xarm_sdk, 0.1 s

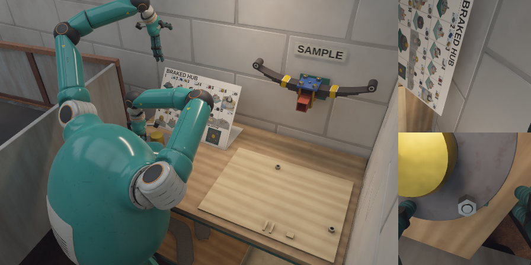R 228 193 118, 1 -1 -100, -66 -75 0, 110, tips 0 -64 146, 12 62 147, -12 63 146. L 517 356 438, 48 10 -87, 76 44 47, 126, tips 0 86 138, 12 -85 140, -12 -86 139. Base. Camera -316 -777 1010, 53 60 -61, 73 -68 -4
right.set_servo_cartesian([227.6, 193.4, 118.1, -180.0, -0.5, -41.1])
right.set_gripper_position(742)
right.move_thumb(0.0, -64.4, 145.8)
right.move_index(11.5, 62.5, 146.6)
right.move_middle(-11.5, 63.1, 146.3)
left.set_servo_cartesian([517.5, 355.6, 438.5, 151.4, 7.9, 115.6])
left.set_gripper_position(850)
left.move_thumb(0.0, 86.4, 138.4)
left.move_index(11.5, -85.0, 139.7)
left.move_middle(-11.5, -85.7, 139.5)
base.move(0.0, 0.0, 0.0)

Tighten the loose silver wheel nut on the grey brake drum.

right.set_servo_cartesian([226.4, 192.8, 118.1, -180.0, -0.5, -41.1])
right.set_gripper_position(745)
right.move_thumb(0.0, -64.7, 145.7)
right.move_index(11.5, 62.8, 146.5)
right.move_middle(-11.5, 63.1, 146.2)
left.set_servo_cartesian([517.6, 355.6, 438.2, 151.4, 7.9, 115.6])
left.move_thumb(0.0, 86.9, 138.7)
left.move_index(11.5, -84.4, 140.4)
left.move_middle(-11.5, -85.9, 139.6)
